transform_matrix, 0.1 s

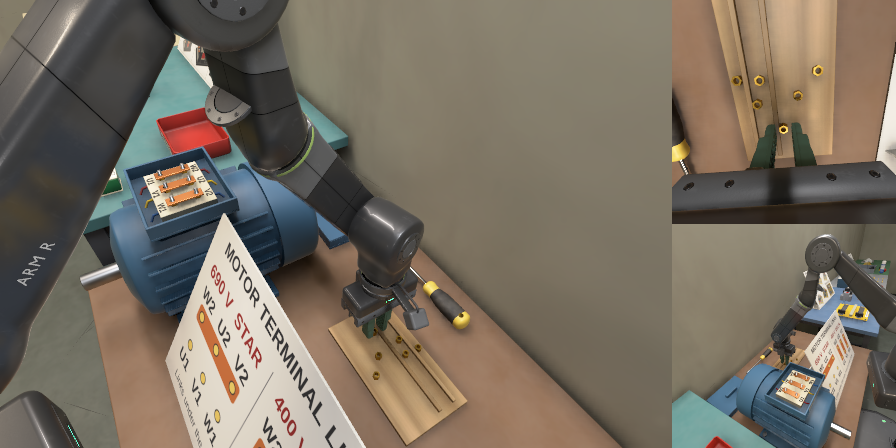R 582 -78 30, 0 0 -100, -97 26 0, 18. Base. Camera 270 -278 629, 52 49 -70, 69 -72 1
matrix: -0.256 -0.967 -0.003 0.582 -0.967 0.256 -0.002 -0.078 0.003 0.003 -1.000 0.030; gripper: 0.018
base: 0.000 0.000 0.000

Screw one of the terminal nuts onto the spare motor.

matrix: -0.269 -0.963 0.005 0.582 -0.963 0.269 -0.001 -0.079 0.000 -0.005 -1.000 0.028
